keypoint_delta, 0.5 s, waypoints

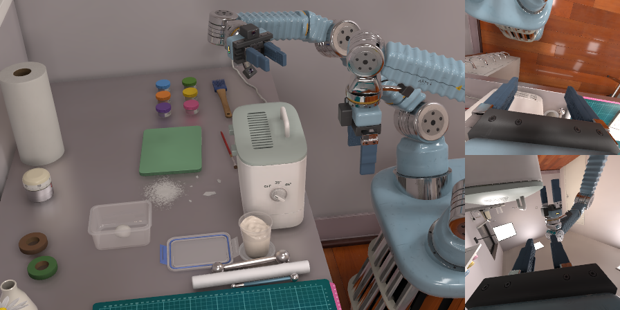R 48 689 1390, 50 0 -87, 87 0 50, 32. L 213 810 1198, 0 100 0, 9 0 -100, 94. Camera 1719, -3 55 83, 100 6 0

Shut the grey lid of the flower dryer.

done
